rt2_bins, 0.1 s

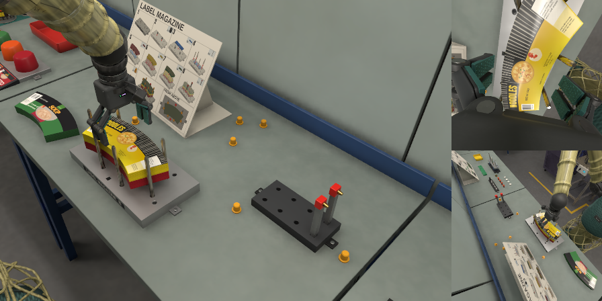R 579 -116 150, 0 0 -100, -99 -17 0, 112. Base. Camera 341 -927 784, 42 63 -65, 83 -55 1

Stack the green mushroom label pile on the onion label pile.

0 124 140 137 128 128 128 0 128 128 128
